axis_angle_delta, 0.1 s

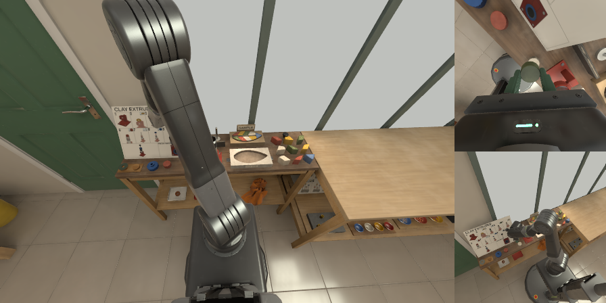R 436 185 138, 0 1 -100, 82 -57 0, 39. Base. Camera -91 -2 717, 66 -3 -75, -4 -100 0

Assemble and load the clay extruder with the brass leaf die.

position: 0.4 -3.0 4.4; rotation: -0.94 0.35 -0.03 0.2; gripper: 3.3
base: 0.0 0.0 0.0
